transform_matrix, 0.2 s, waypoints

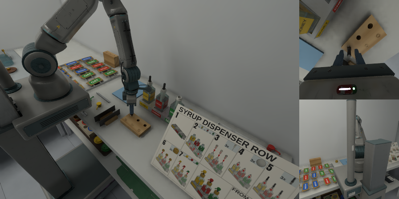R 322 -259 73, 0 1 -100, -67 -74 0, 35. Base. Camera -74 -706 648, 59 49 -64, 67 -74 6
matrix: 0.744 -0.668 -0.003 0.322 -0.668 -0.744 0.006 -0.259 -0.007 -0.002 -1.000 0.073; gripper: 0.035
base: 0.000 0.000 0.000

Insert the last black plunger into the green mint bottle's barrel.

matrix: 0.744 -0.668 -0.006 0.322 -0.668 -0.744 -0.002 -0.259 -0.004 0.006 -1.000 0.074; gripper: 0.000
